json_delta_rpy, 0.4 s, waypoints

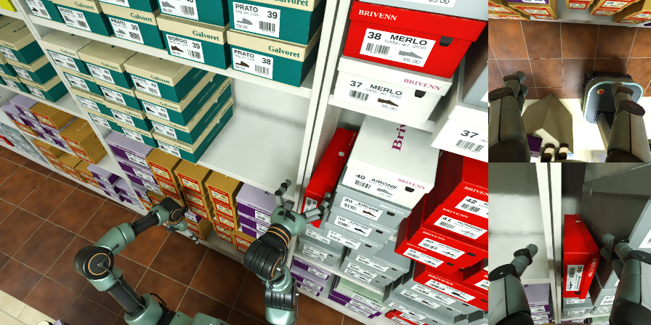R 506 -118 1192, 99 -10 -12, -9 -99 11, 99, tips 0 -59 146, 12 57 147, -12 57 147. L 410 362 650, 0 0 -100, 0 -100 0, 126, tips 0 75 145, 12 -74 147, -12 -74 147. Camera 54 -191 1886, 53 31 -79, 45 -89 -5

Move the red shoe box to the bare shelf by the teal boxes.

{"right": {"position": {"x": -8.3, "y": -9.9, "z": -7.0}, "rotation": {"roll": 3.0, "pitch": -1.0, "yaw": -2.3}, "grip": 0.65, "thumb": {"thumb_x": 0.0, "thumb_y": 7.1, "thumb_z": -0.3}, "index": {"index_x": 0.0, "index_y": -5.9, "index_z": 0.8}, "middle": {"middle_x": 0.0, "middle_y": -6.0, "middle_z": 0.5}}, "left": {"position": {"x": 0.0, "y": -0.2, "z": -0.1}, "rotation": {"roll": 0.1, "pitch": -0.1, "yaw": 0.0}}}
